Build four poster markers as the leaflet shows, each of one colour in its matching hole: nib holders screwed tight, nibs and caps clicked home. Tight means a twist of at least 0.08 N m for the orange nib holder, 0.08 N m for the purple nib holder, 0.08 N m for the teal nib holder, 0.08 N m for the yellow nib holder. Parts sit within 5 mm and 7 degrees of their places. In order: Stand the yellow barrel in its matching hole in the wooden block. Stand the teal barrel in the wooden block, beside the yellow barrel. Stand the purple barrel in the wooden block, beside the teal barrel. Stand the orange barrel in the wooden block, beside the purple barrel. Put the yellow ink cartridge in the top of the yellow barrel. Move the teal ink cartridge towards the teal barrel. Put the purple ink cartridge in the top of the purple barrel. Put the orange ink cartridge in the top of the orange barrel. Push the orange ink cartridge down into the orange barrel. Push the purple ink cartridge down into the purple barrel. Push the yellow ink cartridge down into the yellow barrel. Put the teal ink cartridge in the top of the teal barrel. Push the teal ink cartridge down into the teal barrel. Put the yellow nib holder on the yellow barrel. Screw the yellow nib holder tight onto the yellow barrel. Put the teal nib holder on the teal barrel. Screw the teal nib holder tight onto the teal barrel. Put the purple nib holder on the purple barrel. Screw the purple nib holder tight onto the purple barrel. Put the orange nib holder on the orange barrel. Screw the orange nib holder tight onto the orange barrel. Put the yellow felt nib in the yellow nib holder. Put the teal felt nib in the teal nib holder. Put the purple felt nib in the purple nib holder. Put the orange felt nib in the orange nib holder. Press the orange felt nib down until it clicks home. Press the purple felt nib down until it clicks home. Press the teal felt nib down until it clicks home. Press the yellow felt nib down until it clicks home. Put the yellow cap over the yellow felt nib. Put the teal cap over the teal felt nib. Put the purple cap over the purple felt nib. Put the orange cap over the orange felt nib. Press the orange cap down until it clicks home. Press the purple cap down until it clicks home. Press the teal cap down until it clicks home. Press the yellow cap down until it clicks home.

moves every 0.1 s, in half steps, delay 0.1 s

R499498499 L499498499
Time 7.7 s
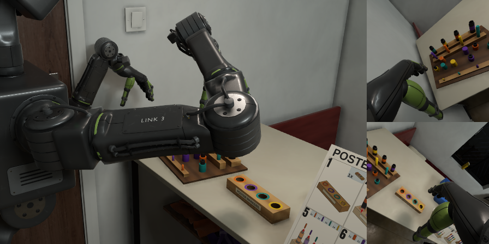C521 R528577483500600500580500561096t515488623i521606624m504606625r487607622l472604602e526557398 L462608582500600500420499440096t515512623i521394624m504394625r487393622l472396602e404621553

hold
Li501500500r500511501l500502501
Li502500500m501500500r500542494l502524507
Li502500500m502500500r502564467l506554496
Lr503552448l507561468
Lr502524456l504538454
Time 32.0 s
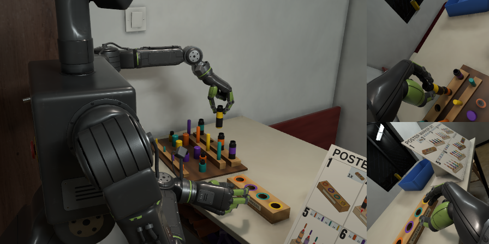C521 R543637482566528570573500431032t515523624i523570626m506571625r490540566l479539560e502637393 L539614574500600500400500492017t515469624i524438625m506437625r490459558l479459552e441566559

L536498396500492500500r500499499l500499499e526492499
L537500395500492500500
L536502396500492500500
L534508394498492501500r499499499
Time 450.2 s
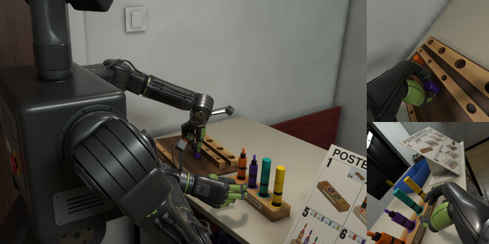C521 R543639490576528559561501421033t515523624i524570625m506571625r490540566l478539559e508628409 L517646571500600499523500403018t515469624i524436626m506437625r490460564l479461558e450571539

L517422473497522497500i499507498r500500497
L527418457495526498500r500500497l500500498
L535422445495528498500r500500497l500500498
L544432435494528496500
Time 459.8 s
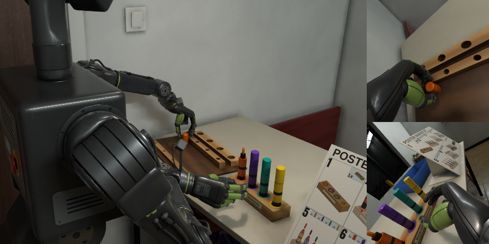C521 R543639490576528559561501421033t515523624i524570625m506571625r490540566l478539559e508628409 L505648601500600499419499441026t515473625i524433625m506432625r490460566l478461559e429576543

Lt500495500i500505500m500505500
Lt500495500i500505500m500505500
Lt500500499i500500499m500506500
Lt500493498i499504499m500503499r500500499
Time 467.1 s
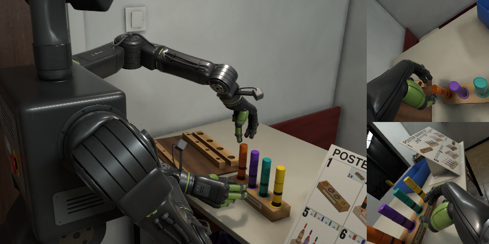C521 R543639490576528559561501421033t515523624i524570625m506571625r490540566l478539559e508628409 L551615521500600498435499424034t515478624i524429625m506428625r490460566l479461560e464553531

hold
hold
L499500498
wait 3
Lt505498500i500496501m500499500
Lt529484498i501476500m501487503r500500505l500501501
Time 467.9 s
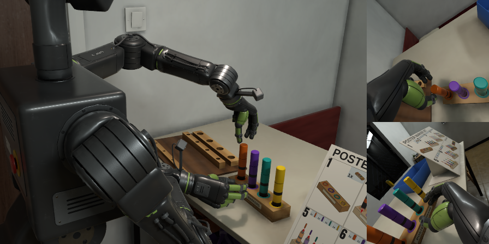C521 R543639490576528559561501421033t515523624i524570625m506571625r490540566l478539559e508628409 L551616521500600498435499424035t516478624i524428626m506428625r490460566l479461560e464553531

Lt548464485i502454491m500461502r499491535l499500516
Lt547446468i502444480m499441492r494448554l492480539
Lt520439456i501453474m498439479r493404531l484438538
Lt492449462i500474481m498462480r494405496l481423513
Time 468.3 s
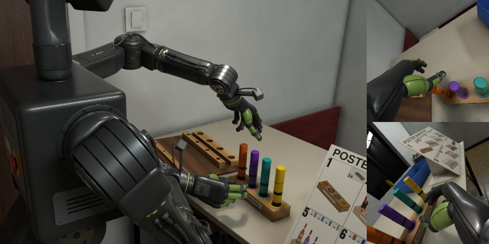C521 R543639490576528559561501421033t515523624i524570625m506571625r490540566l478539559e508628409 L551616521500600498435499424042t571426596i526369609m505369620r485412622l473441600e464553531

Lt490472478i500490490l484440488
Lt494491493i499501501m500497498l494473484
Lt500508506i494522518m499521513r500505504l498494495
Lt494522513i491555528m499568515r502549521l503520512
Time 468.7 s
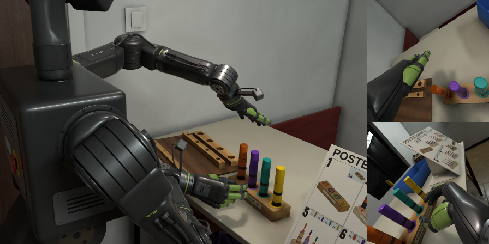C521 R543639490576528559561501421033t515523624i524570625m506571625r490540566l478539559e508628409 L551616521500600498435499424024t561400577i524364605m504357612r483358601l458381589e464553531

Lt482535513i492579522m501596482r506591502l512558511
Lt469543502i497569507m503577454r507590462l518576480
Lt471536494m503536453r505553451l515556461
Lt480524495m501507477
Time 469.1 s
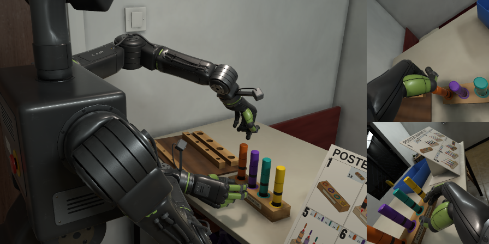C521 R543639490576528559561501421033t515523624i524570625m506571625r490540566l478539559e508628409 L551616521500600498435499424000t533444586i517448626m506456582r490459580l474459578e464553531

Lt489512497i500504499m500501492r501502490l504503485
Lt495503497i500502499r500500494l501500494
L497498499503506497500t499501498r500499495l500500496
L497498497504518494500t498500497l500499497
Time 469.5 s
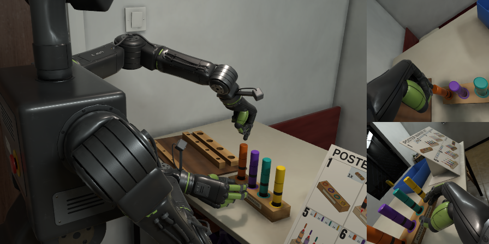C521 R543639490576528559561501421033t515523624i524570625m506571625r490540566l478539559e508628409 L551616522501600499433500425000t523456583i517453624m506457574r490460568l477462561e463553532

L495498498504526489500i500501500
L496498500503530488500i500500501e465502520
L496498500505530487500i500501500
L496498500506530489500i500499500
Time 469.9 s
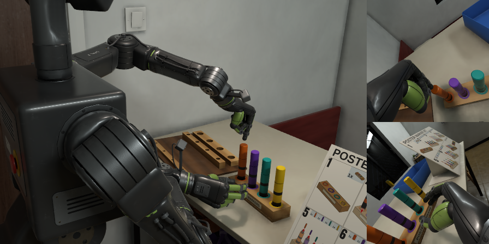C521 R543638490576527559561501421033t515523624i524570625m506571625r490540566l478539559e508628409 L551616522510600501420508441000t521456580i517453624m506457574r490459566l478461560e456554536

L496502500504530489500i500499500
L497502499503530488500
L497500499503530488500
L497500499503530488500i500498501
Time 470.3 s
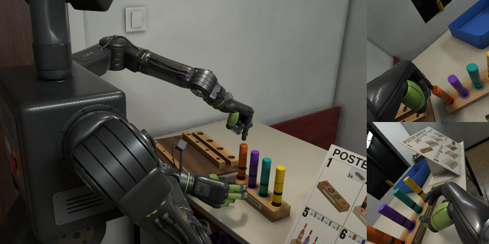C521 R543639490576528559561501421033t515523624i524570625m506571625r490540566l478539559e508628409 L550616522518598500410517461000t521456580i518454624m506457574r490459566l478461560e449556539

L497502499504528489500
L497506499504524489500
L497506499501516493500
hold
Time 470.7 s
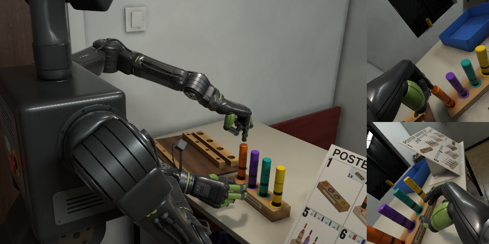C521 R543639490576528559561501421033t515523624i524570625m506571625r490540566l478539559e508628409 L550618522525597499406524477000t521456580i518452625m506457574r490459566l478461560e444559541

hold
L500498496
hold
L500500496
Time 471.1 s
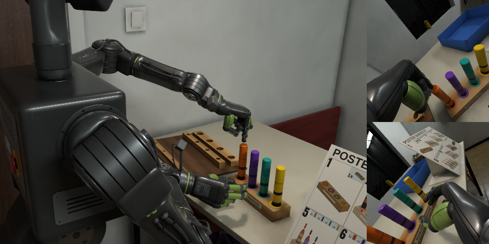C521 R543639490576528559561501421033t515523624i524570625m506571625r490540566l478539559e508628409 L550618522525597498406524478000t521456580i518452625m506457574r490459566l478461560e444559541

L500504496
L500512496
L500522496
L498530496e506514499
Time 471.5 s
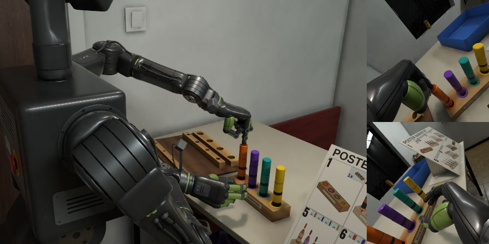C521 R543638490576527559561501421033t515523624i524570625m506571625r490540566l478539559e508628409 L551620522526597498406525478000t521456580i518452625m506457574r490459566l478461560e445560541

L497540499e504516500
L496544500e505518498
L494544501i499501500
L494536501
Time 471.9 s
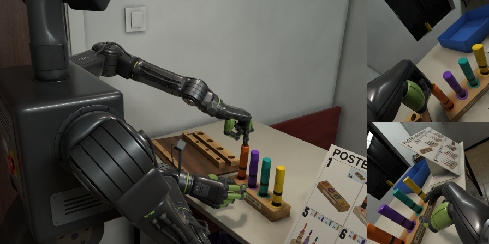C521 R543638489576527559561501421033t515523624i524570625m506571625r490540566l478539559e508627409 L551620522528596498406527478000t521456580i517450625m506457574r490459566l478461560e445561541

L496520502i500503499
L498496501499502507500
L500466496501508506500
L510442478501514502500i500502499
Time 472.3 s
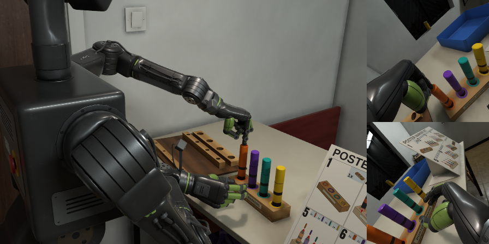C521 R543639490576528559561501421033t515523624i524570625m506571625r490540566l478539559e508628409 L551618522525597497405524480000t521456580i517453624m506457574r490459566l478461560e445558541

L522438451500522500500i500499500e523454488
L529470441500524500500
L528510450502520499500i500499500
L517536469500516500500i500501500
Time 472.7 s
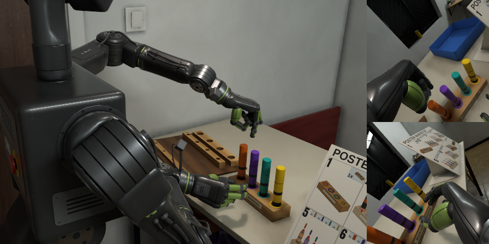C521 R543638490576527559561501421033t515523624i524570625m506571625r490540566l478539559e508628409 L557612512525597494403524496000t521456580i517452624m506457574r490459566l478461560e451553538

L507536486500510500500i500502500
L499524494500506500500i500501500
L498508496i500499500
hold
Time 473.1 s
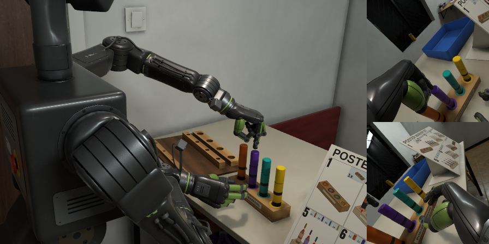C521 R543638490576528559561501421033t515523624i524570625m506571625r490540566l478539559e508628409 L557618510524597492403524501000t521456580i517453624m506457574r490459566l478461560e453556538

hold
hold
L499502498i500498501
L499508498
L499518498
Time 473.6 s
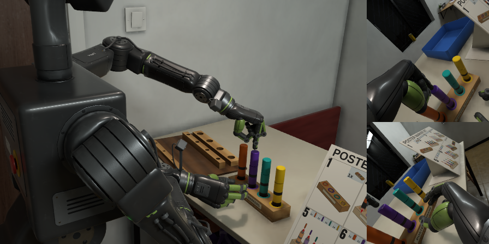C521 R543639490576528559561501421033t515523624i524570625m506571625r490540566l478539559e508628409 L557618510524597492403524501000t521456580i518454624m506457574r490459566l478461560e453557538

L498526496
L498534496
L496544500i499500500
L494546501
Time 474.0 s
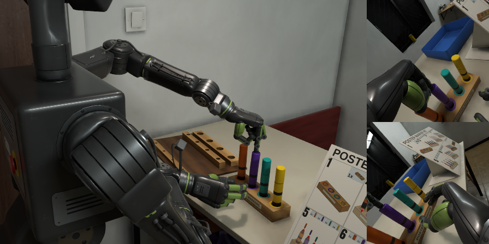C521 R543638490576527559561501421033t515523624i524570625m506571625r490540566l478539559e508628409 L558620510527596492404527501000t521456580i517451625m506457574r490459566l478461560e453559538

L495542502
L495528502
L495508502i501505499e505486498
L496480502501502506500i501505498e503466497
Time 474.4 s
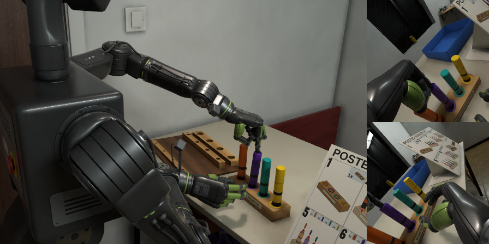C521 R543638490576527559561501421033t515523624i524570625m506571625r490540566l478539559e508627410 L558620510527596492404527501000t521456580i517449625m506457574r490459566l478461560e453558538

L501454493500508504500i501504499e504456494
L512450473501518502500i499500500
L520464452502528499500i500499500
L526494445500532500500i500499500
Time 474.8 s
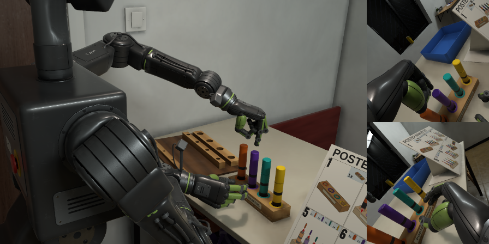C521 R543638490576527559561501421033t515523624i524570625m506571625r490540566l478539559e508628409 L559613507523597490403524510000t521456580i517453624m506457574r490459566l478461560e456552536

L527514451500532500500
L519526468500524500500i500499501
L508526483500516500500
L500514491
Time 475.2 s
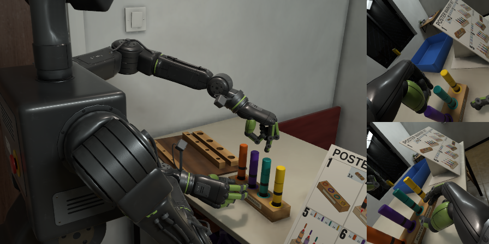C521 R543639490576528559561501421033t515523624i524570625m506571625r490540566l478539559e508628409 L564616499520597485407524529000t521456580i517452625m506457574r490459566l478461560e462560534

hold
hold
hold
L499502498
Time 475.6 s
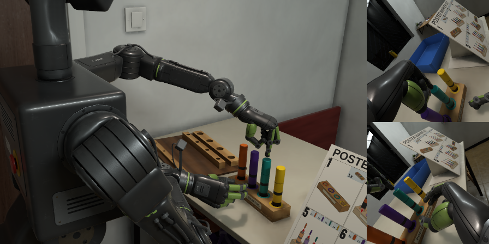C521 R543638490576527559561501421033t515523624i524570625m506571625r490540566l478539559e508628409 L564618498520597485408524531000t521456580i518452625m506457574r490459566l478461560e462561533

L499508498
L499518498500502500500
L498528496
L497534497
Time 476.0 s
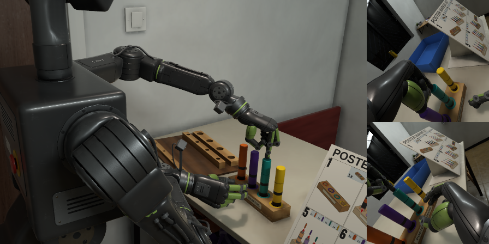C521 R543638490576528559561501421033t515523624i524570625m506571625r490540566l478539559e508628409 L565620498521596484408525531000t521456580i518452625m506457574r490459566l478461560e462563533

L495546498
L496546500
L494544501i500502499
L494530501503500507500i500505498
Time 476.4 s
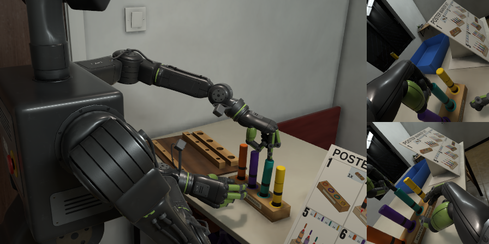C521 R543638489576527559561501421033t515523624i524570625m506571625r490540566l478539559e508628410 L565620498524596483409528531000t521456580i517447626m506457574r490459566l478461560e462565533

Re502500499 L493510499i500505498e502486499
L496482495i501510497e504476498
L503454488i501506498e505464496
L519436463i500502500e520456485
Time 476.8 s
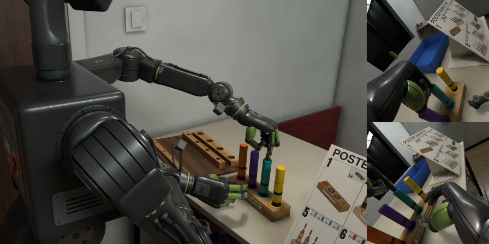C521 R543639490576528559561501421033t515523624i524570625m506571625r490540566l478539559e508628410 L565618498521597484408525531000t521456580i517453624m506457574r490459566l478461560e462560533

L527448442i500499500e534462474
L529488441i500499501e542486471
L526526456i500498501
L516540476
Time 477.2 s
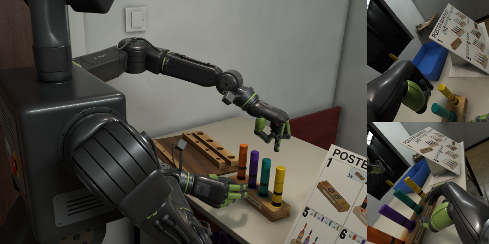C521 R543638490576527559561501421033t515523624i524570625m506571625r490540566l478539559e508628409 L570612488520597485408524532000t521456580i518454624m506457574r490459566l478461560e470556528

L504534489i499498501
L498516496
hold
hold
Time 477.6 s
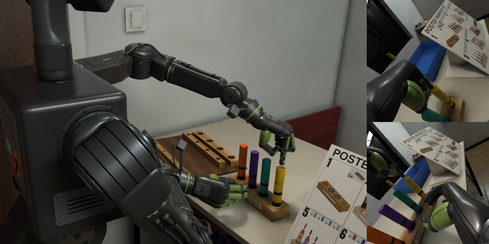C521 R543639490576528559561501421033t515523624i524570625m506571625r490540566l478539559e508628410 L572618486521597485408524531000t521456580i517453624m506457574r490459566l478461560e471559527

hold
L499502498
L497508499
L497518499
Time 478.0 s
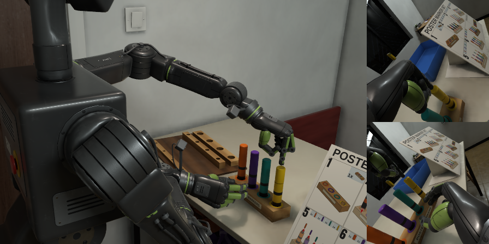C521 R543639490576528559561501421033t515523624i524570625m506571625r490540566l478539559e508628409 L572618486521597485408525531000t521456580i517453624m506457574r490459566l478461560e471559527

L498528496
L498536496
L497546497
L496548500i500499500
